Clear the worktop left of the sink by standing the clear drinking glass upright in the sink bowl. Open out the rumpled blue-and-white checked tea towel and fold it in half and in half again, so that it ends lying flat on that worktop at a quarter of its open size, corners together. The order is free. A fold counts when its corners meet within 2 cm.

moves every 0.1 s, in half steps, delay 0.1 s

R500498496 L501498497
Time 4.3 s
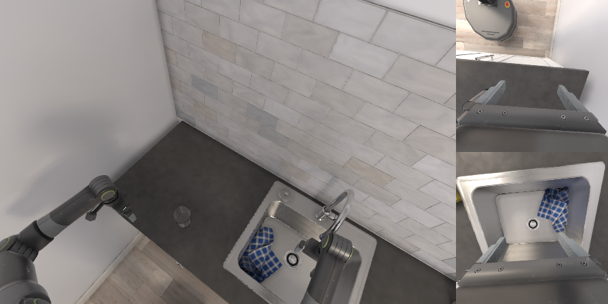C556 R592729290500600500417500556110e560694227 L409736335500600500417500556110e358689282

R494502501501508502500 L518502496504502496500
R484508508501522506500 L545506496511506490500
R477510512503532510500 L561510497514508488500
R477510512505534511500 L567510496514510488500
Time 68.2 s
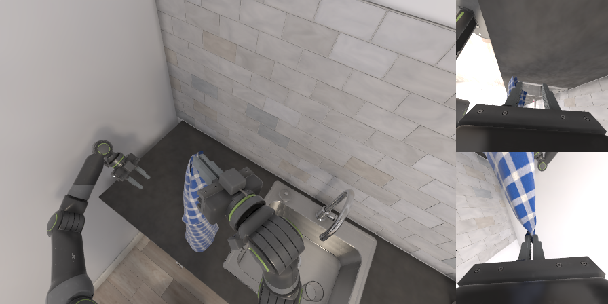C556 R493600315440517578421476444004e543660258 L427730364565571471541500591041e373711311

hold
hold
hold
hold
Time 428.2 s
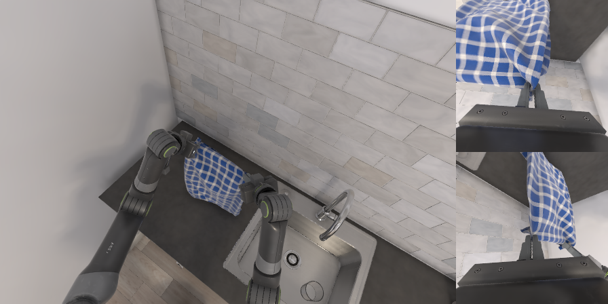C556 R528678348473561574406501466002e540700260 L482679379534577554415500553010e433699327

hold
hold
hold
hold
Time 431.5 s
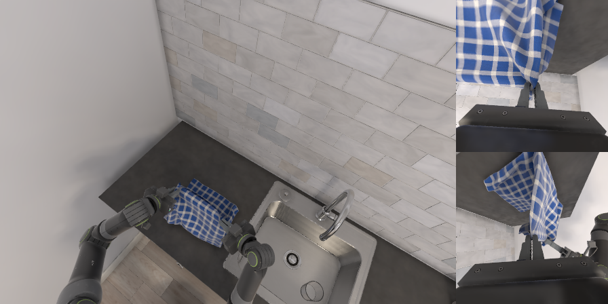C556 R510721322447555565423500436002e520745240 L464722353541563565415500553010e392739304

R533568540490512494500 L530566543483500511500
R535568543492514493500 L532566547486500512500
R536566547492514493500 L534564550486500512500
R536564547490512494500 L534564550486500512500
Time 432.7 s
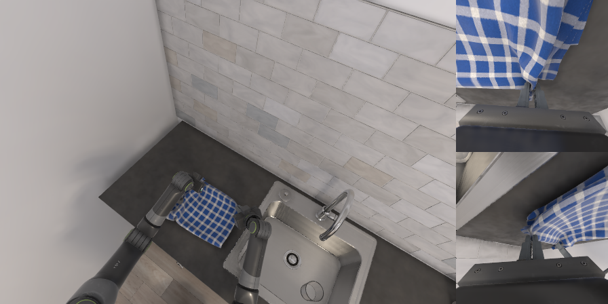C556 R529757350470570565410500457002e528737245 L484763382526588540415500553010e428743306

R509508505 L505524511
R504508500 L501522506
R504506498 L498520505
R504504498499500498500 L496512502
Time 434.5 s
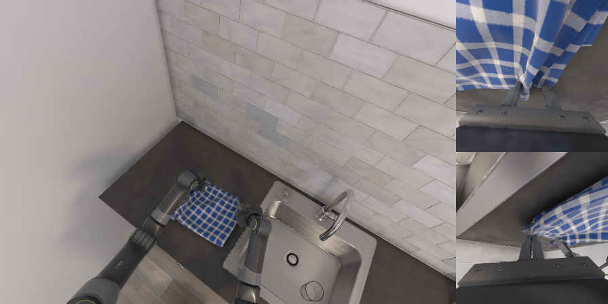C556 R531760353472571565409500459002e530734247 L486771386525588540415500553044e432742306

L500490500
L500480504500500500505
L501462506
L500454504
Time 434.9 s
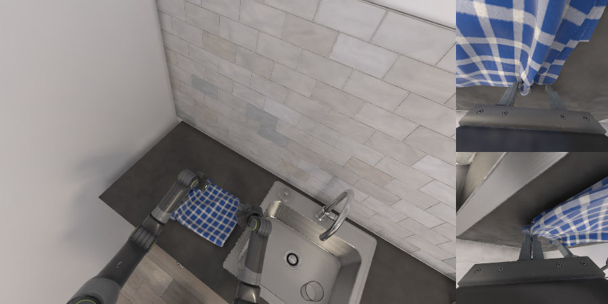C556 R531760353472571565409500459002e530735247 L486768387525589539415500553055e432741307

L500464500
L499480498
hold
hold
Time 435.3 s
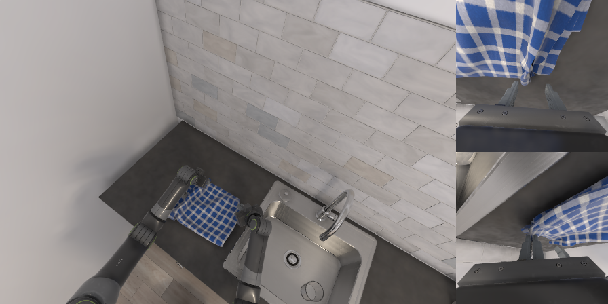C556 R531760353472571565409500459002e530735247 L486762388525589539415500553055e432738309

hold
L515508504500502500490
L527518509500504500487
L526524507502504499500
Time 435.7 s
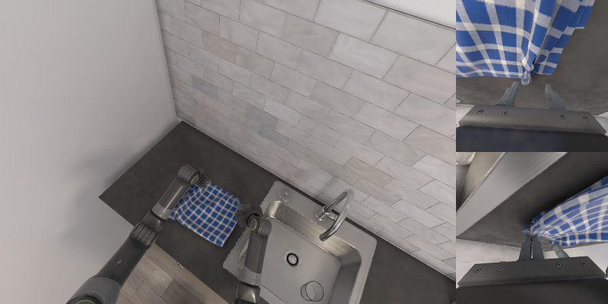C556 R531760353472571565409500459002e530735247 L488764389525589539416501554055e433737309

L515526504502504499500
L504524500
L501520497
L500512496
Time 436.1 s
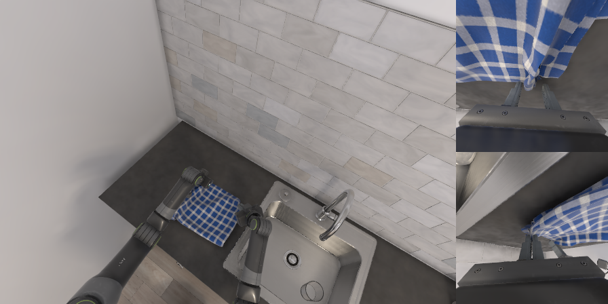C556 R531760353472571565409500459002e530735247 L491770390527588539417500556042e436737309

hold
hold
L500498496501500502486
hold
hold
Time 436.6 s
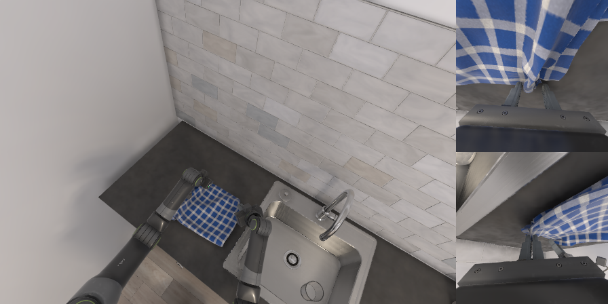C556 R531760353471571565409500459002e530735247 L491771390526588539417500556042e436738308

hold
hold
hold
L499498498500500500490
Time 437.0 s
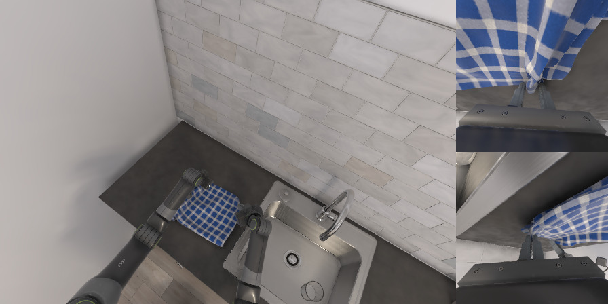C556 R531760353472571565409500459002e530735247 L491771390526588539417500556028e437738308

L499498498500500500490
L501498497500500500496
hold
L500498496
hold
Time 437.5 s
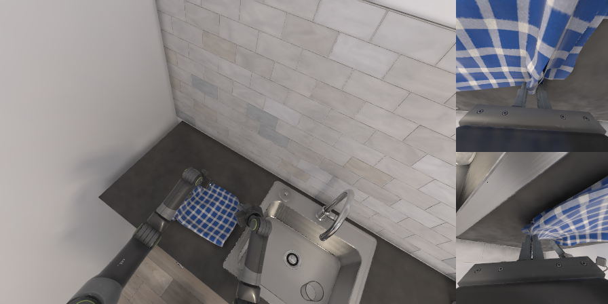C556 R531760353472571565409500459002e530735247 L491771390526588539417500556019e437737309

hold
hold
L501498497500500500492
L501498497500500500492
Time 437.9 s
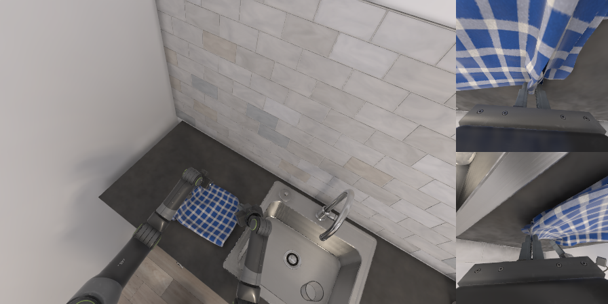C556 R531760353472571565409500459002e530735247 L491771390526588539417500556015e437738308

L500498496500500500495
hold
hold
hold
L500496500
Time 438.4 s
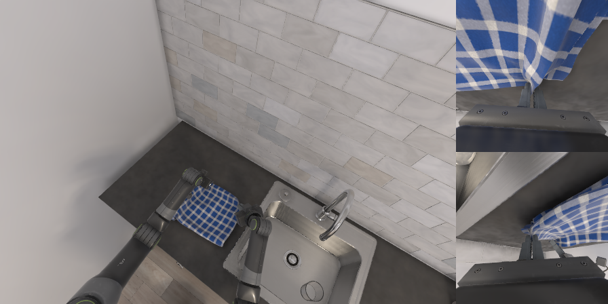C556 R531760353471571565409500459002e530735247 L491771390526588539417500556006e437738309

L507486505505500497500
L514474511510500493500
L519470515512500492500
L520474517510500493500
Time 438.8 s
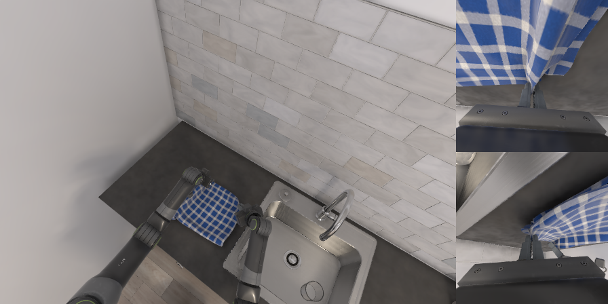C556 R531760353472571565409500459002e530735247 L493768392529586543417500556005e437737309

L521484516507500496500
L521492516
L521498516
L520500514
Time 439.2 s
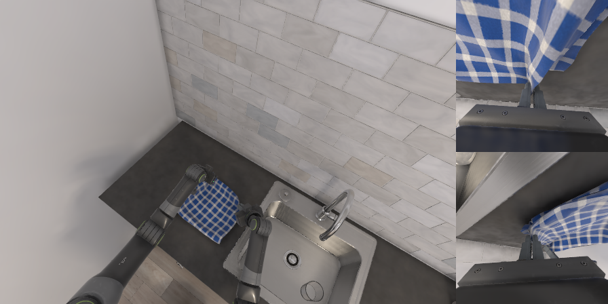C556 R531760353472571565409500459002e530735247 L498765397531583546417500556005e440734310

L511498508
L502496499
hold
hold
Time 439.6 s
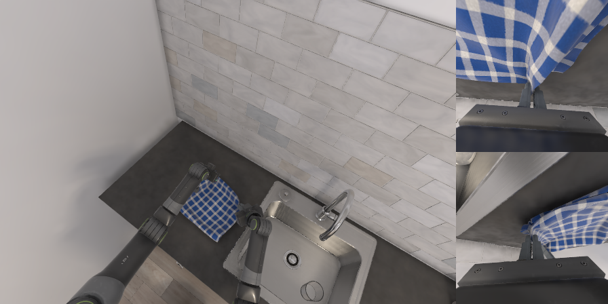C556 R531760353472571565409500459002e530735247 L500766399531583546417500556005e443730312

hold
hold
L500508496
L500516496
L498518496
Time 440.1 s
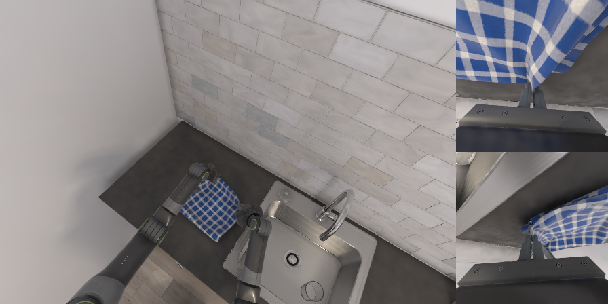C556 R531760353471571565409500459002e530735247 L500766399531583546417500556005e443730312

L498516496500500500511
L500510496
hold
hold
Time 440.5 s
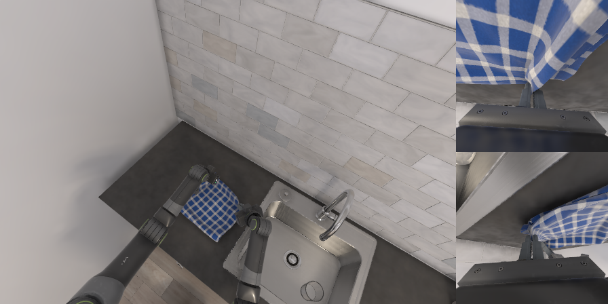C556 R531760353472571565409500459002e530735247 L500770399531583546417500556006e443731311

hold
hold
L500496496502500499515
hold
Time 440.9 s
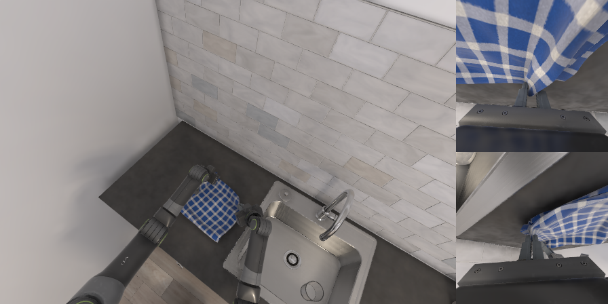C556 R531760353472571565409500459002e530735247 L500771399531583546417500556016e444731311

hold
hold
L500498496500500500508
hold
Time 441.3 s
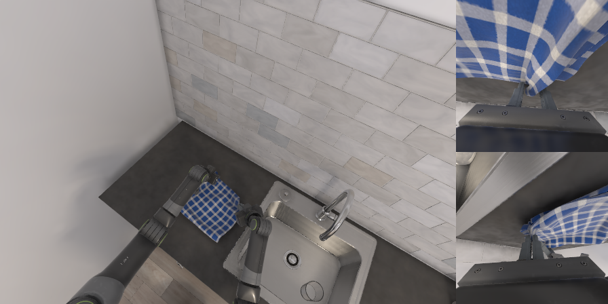C556 R531760353472571565409500459002e530735247 L500771399531583546417500556039e443731311

L500494496500500500511
L499482498
L500468500500500500511
L496452497
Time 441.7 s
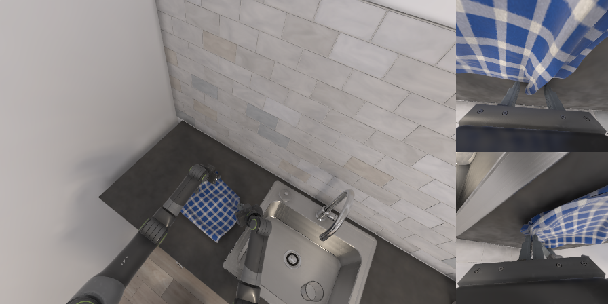C556 R531760353472571565409500459002e530735247 L500768399531583546417500556057e443731311

L491442495500498500505
L488446493
L491460491
L496480493
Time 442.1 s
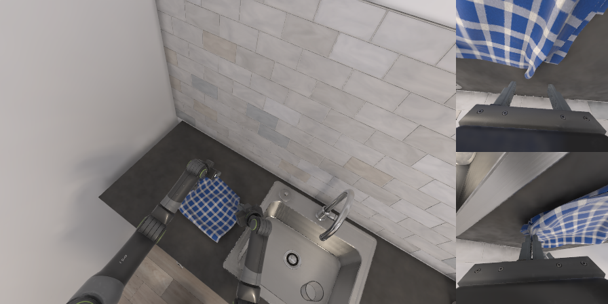C556 R531760353472571565409500459002e530735246 L498757399531583546417500555067e442729313

L498492496
hold
hold
L490510485497508504482
L481524476492516506473
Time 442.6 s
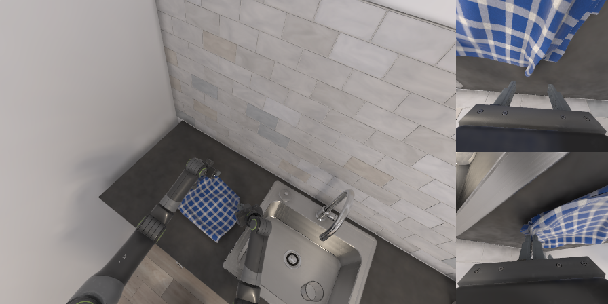C556 R531760353472571565409500459002e530735247 L498756399531583546417500555067e441729313

L483530479492514506500
L488526484496510504500
L494524487
L498520492500502500500
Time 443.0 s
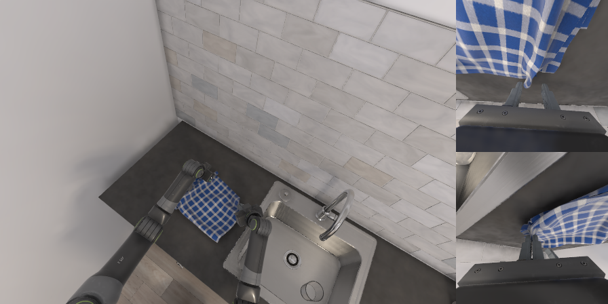C556 R531760353472571565409500459002e530735247 L494762395532587539423500563040e438731313

L502510495
hold
hold
L498496496500500500485
hold
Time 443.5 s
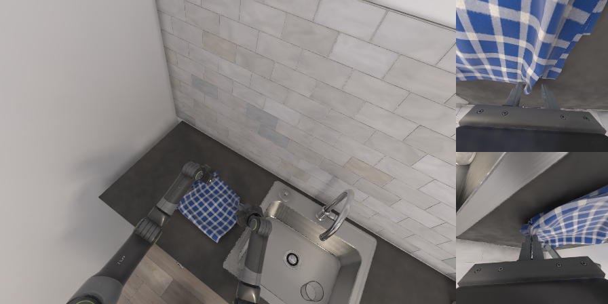C556 R531760353472571565409500459002e530735247 L494765395532587538423500564040e438732312

hold
hold
hold
hold
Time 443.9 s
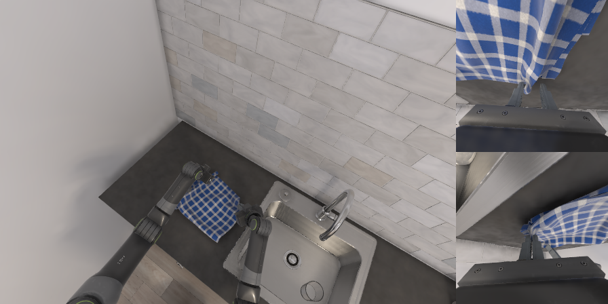C556 R531760353472571565409500459002e530735247 L494765395532587538423500564026e438732312

L500498496500500500485
hold
hold
hold
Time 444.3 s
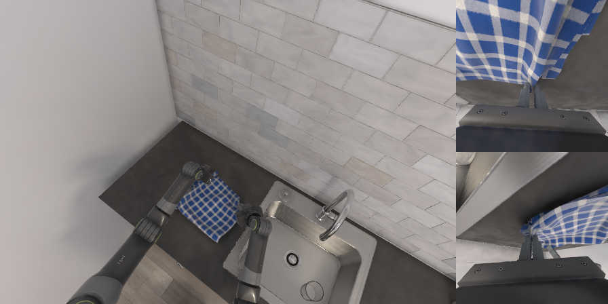C556 R531760353472571565409500459002e530735247 L494765395532587538423500564009e438732312

L500498496500500500491
hold
hold
L501496497
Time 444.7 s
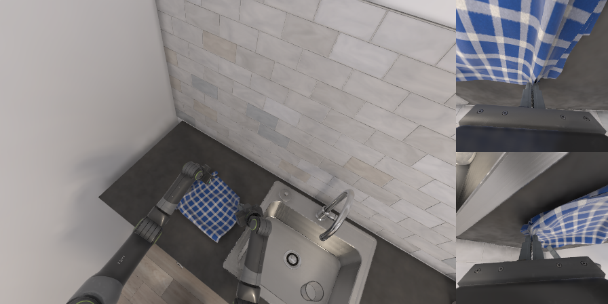C556 R531760353472571565409500459002e530735247 L494765394532587538423500564002e438732312

hold
hold
L499496494
L497490490
L495486485
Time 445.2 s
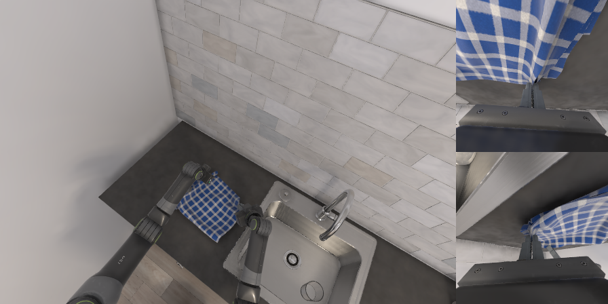C556 R531760353472571565409500459002e530735247 L494765394532587538423500564002e438732312

L493486481
L489490478
L489496478
L487502478
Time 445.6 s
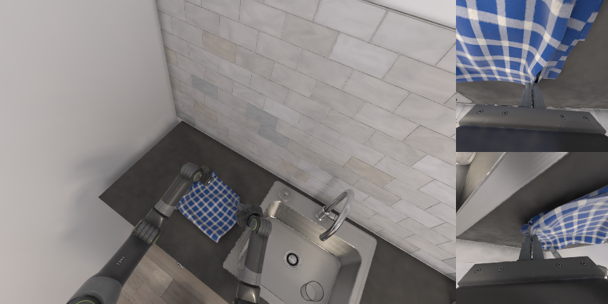C556 R531760353471571565409500459002e530735247 L493763391532587538423500564002e435735311

L487506482
L489508487
L494504492
L498500496
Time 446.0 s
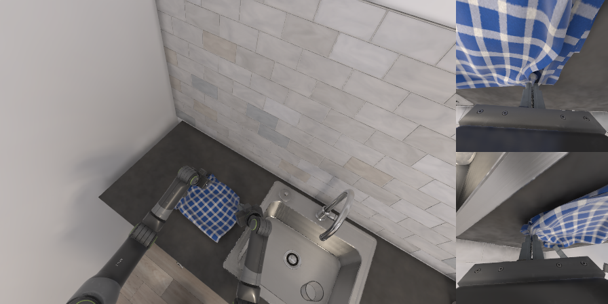C556 R531760353472571565409500459002e530735247 L490765388532587538423500564002e432738309

hold
hold
L496498488
L491500482500500500513
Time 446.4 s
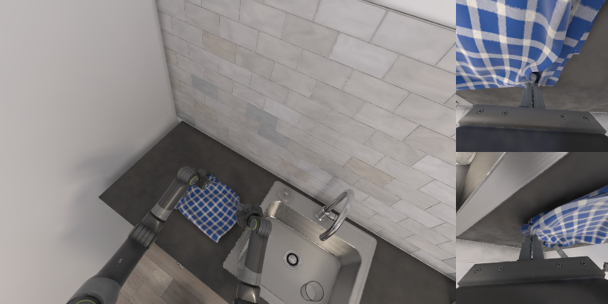C556 R531760353472571565409500459002e530735247 L490765388532587538423500564002e432739309

L493500486
hold
hold
L501498497500500500513
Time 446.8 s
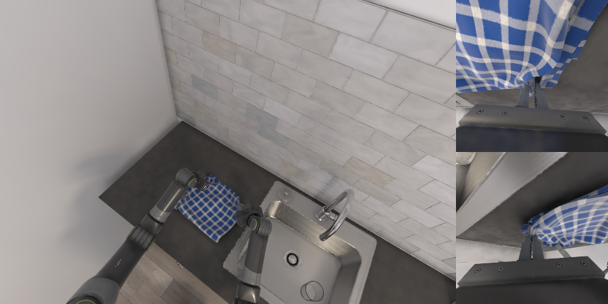C556 R531760353472571565409500459002e530735247 L488765386532587538423500564015e430740308

hold
hold
hold
L498496496500500500507
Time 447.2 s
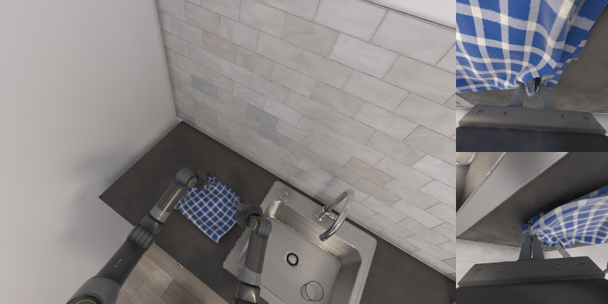C556 R531760353472571565409500459002e530735247 L488765386532587538423501564028e431740308

hold
L501496497502500499505
L503486501
L504476504501500502506
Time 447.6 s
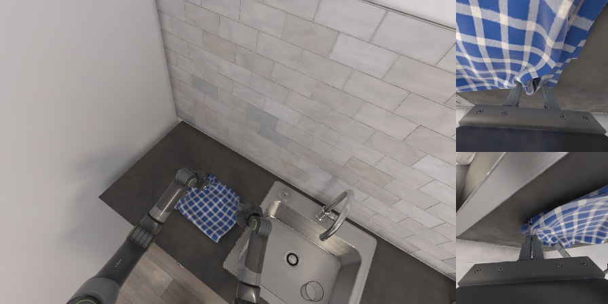C556 R531760353472571565409500459002e530735247 L488765386532587538423501564040e430740308

L506472508
L509474509500500500505
L513484513498500501500
L517490521496500502504
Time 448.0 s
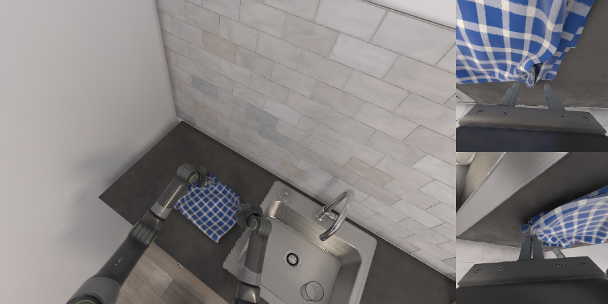C556 R531760353472571565409500459002e530735247 L491760389532587538423500564051e434735311

L520494523497500504500
L521496521497500504500
L512498510
hold
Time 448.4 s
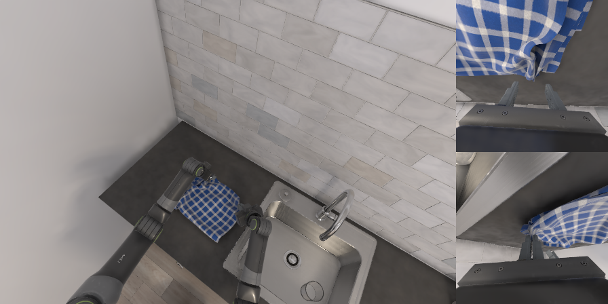C556 R531760353472571565409500459002e530735247 L494759394530589535423500564055e439728314

L498496496
hold
hold
L503500496500500500496
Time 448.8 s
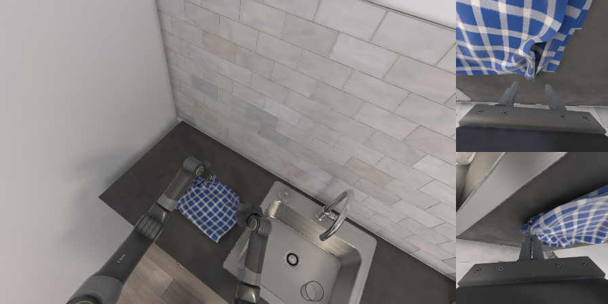C556 R531760353472571565409500459002e530735246 L494759394530589536423500564055e439728314

L504512500500496500500
L504524503500490500493
L504526503502490499500
L504524503502492499500
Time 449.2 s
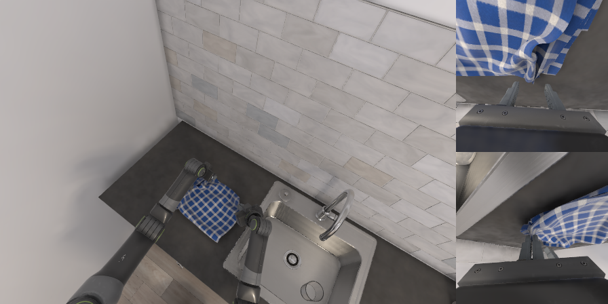C556 R531760353472571565409500459002e530735246 L495763395529589537420500561048e441728314

L500522500
L501518497
L500518496
L500514496
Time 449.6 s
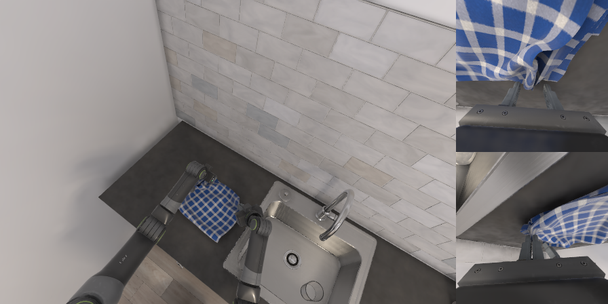C556 R531760353472571565409500459002e530735247 L495769396528588538419500559048e442729313

L500508496
hold
hold
L500496496500500500487
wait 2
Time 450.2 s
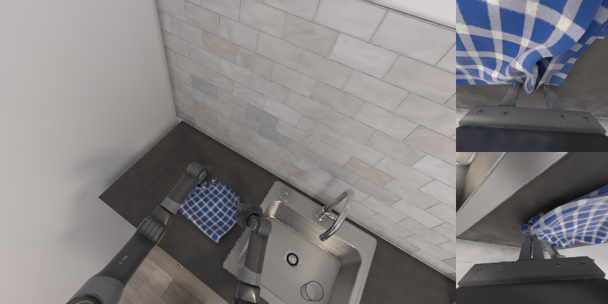C556 R531760353472571565409500459002e530735247 L495771396528588538419500559048e442730312

hold
hold
hold
L498498496501500502490
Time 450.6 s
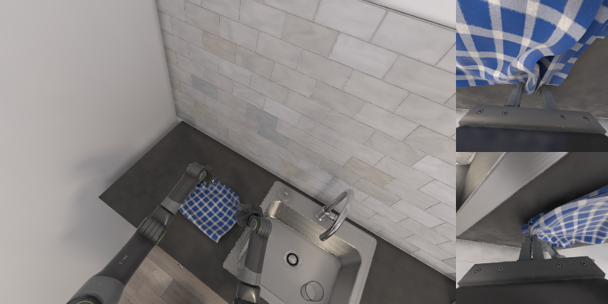C556 R531760353472571565409500459002e530735247 L495771396528588538419500559035e442730312

L498498496501500502490
L500496496500500500497
hold
hold
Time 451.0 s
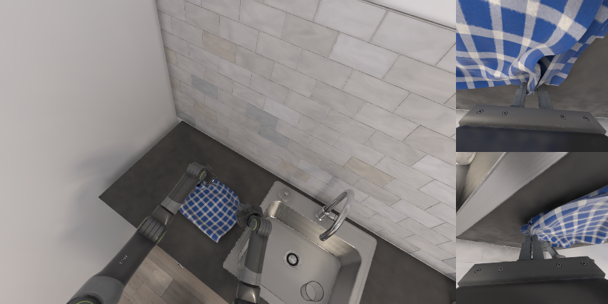C556 R531760353472571565409500459002e530735247 L495770396527588538419500559022e442730312

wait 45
L500498496500500500490
L500498496500500500490
L500496496500500500490
L500496496500500500492
hold
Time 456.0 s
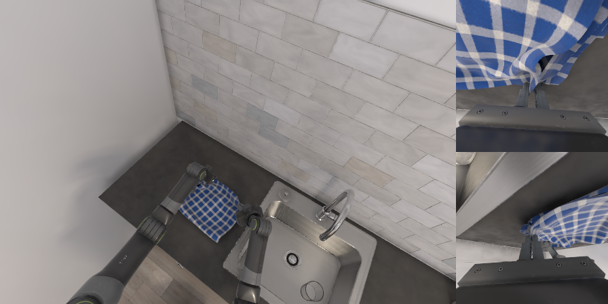C556 R531760353472571565409500459002e530735247 L495770396527589538419500559013e442730313

hold
hold
hold
L500498496500500500495
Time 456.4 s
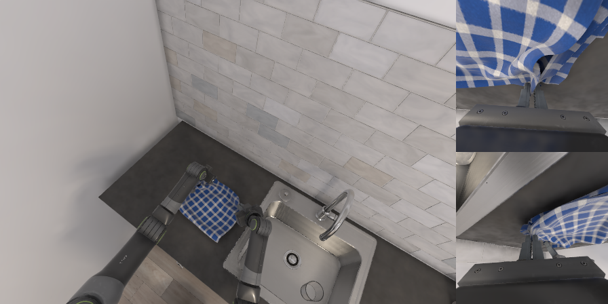C556 R531760353472571565409500459002e530735247 L495770396527589538419500559008e442730313

hold
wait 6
L497496495
L500486496
L501476497
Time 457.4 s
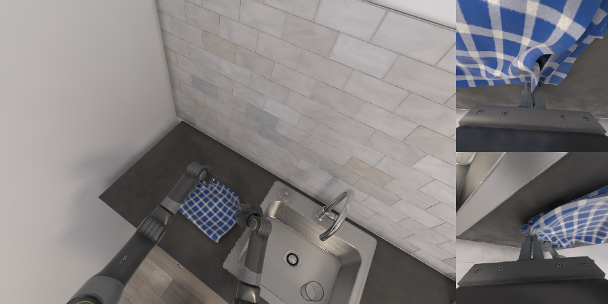C556 R531760353472571565409500459002e530735247 L495770396527589537419500559004e442730313

L501470497
L500468496502500499500
L500464496505500497500
L497460495507500496500
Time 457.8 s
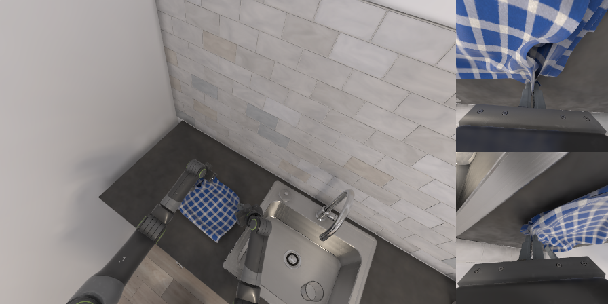C556 R531760353472571565409500459002e530735247 L496764396528588538419500559004e442729313

L495458494508500494500
L495456494510500493500
L494456492512500492500
L496458491510500493500
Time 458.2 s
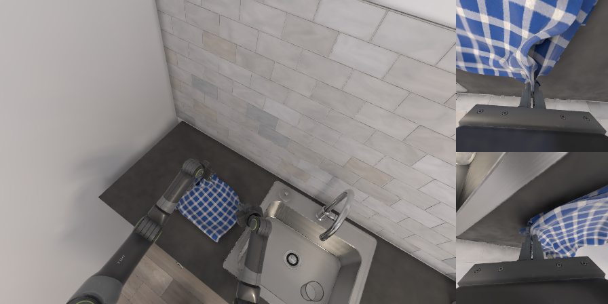C556 R531760353471571565409500459002e530735246 L494755396532584544419500558004e438731313

L497472495506500495500
hold
hold
hold
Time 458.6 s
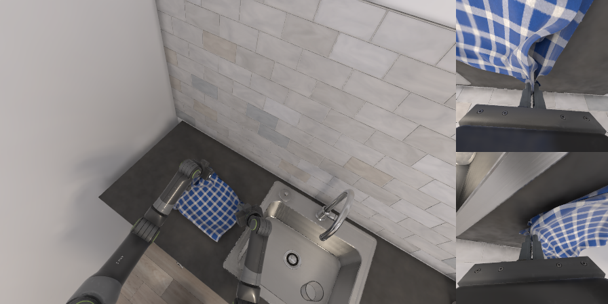C556 R531760353472571565409500459002e530735247 L494751395534581547419500558004e435733312

hold
hold
R497472495 L496474491505500497500
R496448493503498501500 L489452487509500496500
R496438491 L485446487508498494500
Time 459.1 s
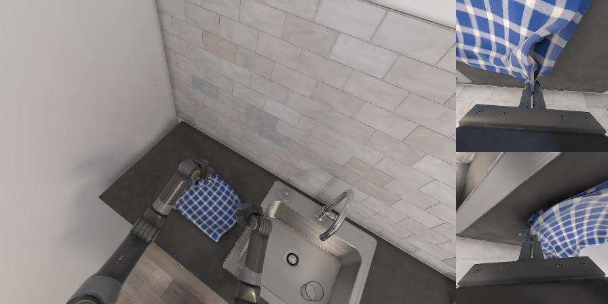C556 R531756353471570565409501459002e530734247 L493747394535579550419500558004e434733312

R496440491 L488446488508498494500
R496442491501498502500 L488448490510498493500
R496442493503498501500 L488448490510498493500
R496442493503498501500 L490446489510498493500
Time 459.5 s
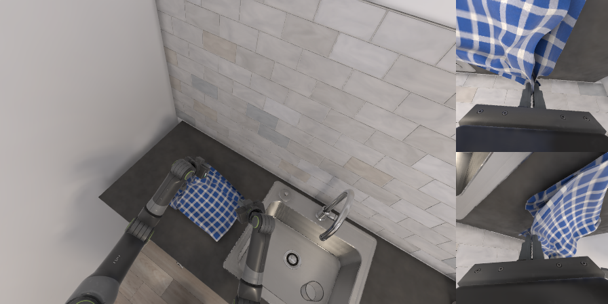C556 R530743352470569565409500458002e531732248 L490736393539574555418500557004e430733313

R496440493 L491444491511498495500
R499438494503498501500 L492444493508498494500
R500436496 L493438495510498493500
R499432498504500503500 L494432496510498493500
